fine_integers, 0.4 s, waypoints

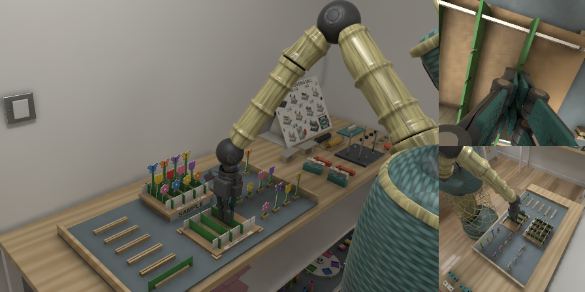R 649 -203 61, 0 1 -100, -16 -99 -1, 2. Base. Camera 53 749 833, 50 -75 -42, -82 -57 5
64944,-20273,6139,-31252,2552,63,170,0,0,0

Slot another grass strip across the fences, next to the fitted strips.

64939,-20210,5541,-31251,2557,69,1670,-6,0,-2
